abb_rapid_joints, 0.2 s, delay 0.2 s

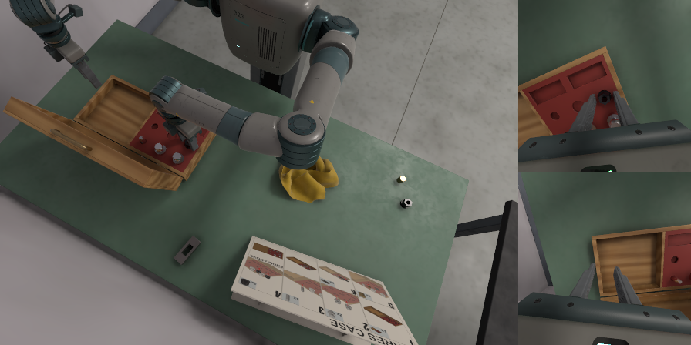R joints 101 71 -81 116 -78 106 -117, 482 -419 128, 0 0 -100, 26 97 0, 44. L joints 105 10 -98 105 103 -81 78, 504 -52 57, 1 0 -100, 25 97 0, 42. Torso joints 559. Base. Camera 773 308 900, -32 -12 -94, -46 89 4
T_ROB_R: MoveAbsJ [100.9,70.8,-81.0,116.3,-77.8,105.6,-117.4], vmax, fine, tool0;
T_ROB_R: g_MoveTo 43.9;
T_ROB_L: MoveAbsJ [105.2,10.4,-98.2,105.4,102.6,-80.9,78.3], vmax, fine, tool0;
T_ROB_L: g_MoveTo 41.8;
Set_torso [559.2];
Set_base [0.0,0.0,0.0];

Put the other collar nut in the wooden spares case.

T_ROB_L: MoveAbsJ [107.0,11.7,-96.7,105.8,105.2,-82.8,77.5], vmax, fine, tool0;
Set_base [0.1,0.1,0.0];
